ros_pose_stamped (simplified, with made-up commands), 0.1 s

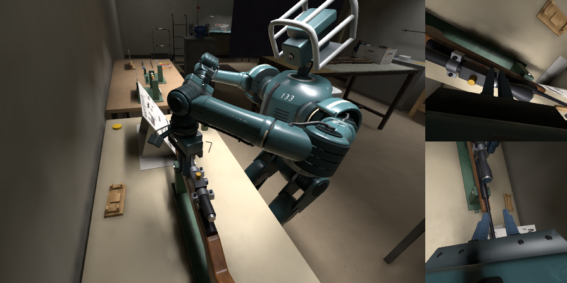R 448 -64 297, 51 51 -69, 81 -2 59, 30. L 523 187 236, 1 0 -100, 23 -97 0, 9. Base. Camera 622 625 629, -31 -77 -55, -94 33 7
right_pose: {position: {x: 0.4478, y: -0.0642, z: 0.2969}, orientation: {x: 0.595, y: 0.700, z: 0.394, w: 0.032}}
right_gripper: {position: 0.0300}
left_pose: {position: {x: 0.5228, y: 0.1867, z: 0.2362}, orientation: {x: 0.993, y: 0.118, z: 0.003, w: 0.002}}
left_gripper: {position: 0.0092}
base: {forward: 0.0000, left: 0.0000, turn_left: 0.000}

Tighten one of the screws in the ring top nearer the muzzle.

right_pose: {position: {x: 0.4477, y: -0.0643, z: 0.2968}, orientation: {x: 0.595, y: 0.700, z: 0.394, w: 0.032}}
left_pose: {position: {x: 0.5229, y: 0.1852, z: 0.2361}, orientation: {x: 0.998, y: 0.061, z: 0.001, w: 0.002}}
left_gripper: {position: 0.0005}
base: {forward: 0.0000, left: 0.0001, turn_left: 0.000}
